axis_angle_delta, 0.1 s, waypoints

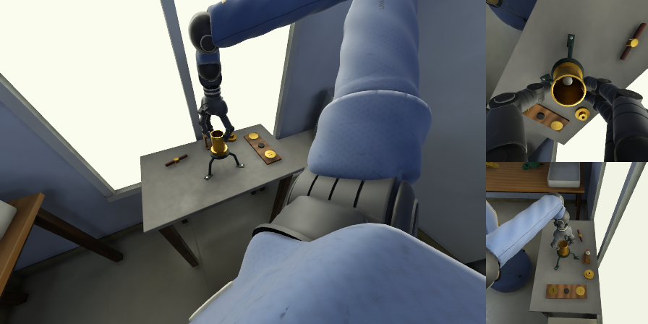R 578 -423 188, 0 1 -100, 98 18 0, 58, tips 0 -40 176, 15 39 178, -15 41 178. Base. Camera 109 -68 607, 47 -52 -71, -74 -67 0

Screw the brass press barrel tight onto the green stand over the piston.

position: 1.8 -2.7 4.3; rotation: -0.02 0.01 1.00 22.3; gripper: 8.5; thumb: 0.0 -1.4 0.0; index: 0.0 1.4 0.0; middle: 0.0 1.1 0.0
base: 0.0 0.1 0.0
